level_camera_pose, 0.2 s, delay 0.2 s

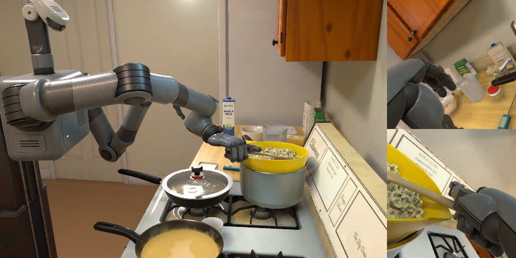R 140 417 984, 30 88 -37, 63 -48 -61, 0, tips 57 100 78, 25 46 57, 6 44 53, -14 42 48. L -23 303 1331, 42 88 23, -76 48 -43, 65, tips 17 -6 124, 27 -87 124, 6 -88 125, -13 -40 67. Base. Camera 1507, -1 28 96, 100 3 0
R535604496530588463563452439000t500500500i500500500m500500500r500500500 L494576583542588523424548457065t500500500i500500500m500500500r500500500 B500500500

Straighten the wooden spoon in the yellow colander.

R535604496531588463563452439000i500502499m500502500r500501498 Li500500501m500501500
